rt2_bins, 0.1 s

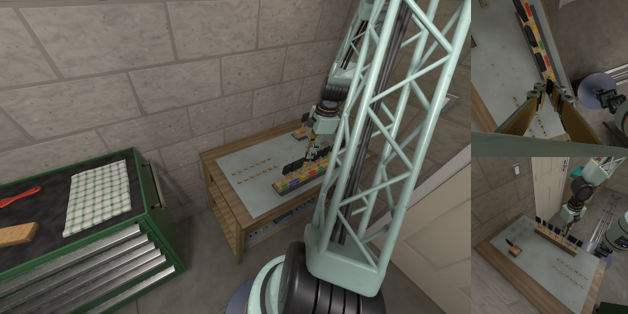R 461 -489 230, -1 0 -100, -88 47 1, 16. Base. Camera 52 171 860, 63 -34 -70, -48 -88 0

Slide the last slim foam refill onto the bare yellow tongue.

0 128 128 127 128 128 142 255 128 128 128
